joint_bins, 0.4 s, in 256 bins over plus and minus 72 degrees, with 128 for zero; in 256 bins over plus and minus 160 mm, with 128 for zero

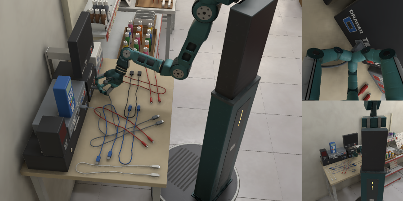R joints -24 8 94 37 -87 35, 483 273 36, 61 43 -67, 78 -49 39, 0, tips 0 -9 137, 5 3 135, -9 5 138. Torso joints 715. Base. Camera -583 1111 1220, 47 -55 -69, -75 -66 1

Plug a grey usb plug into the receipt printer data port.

128 128 128 128 128 128 17 128 126 130 130 129 132 126 130 132 128 128 128 128
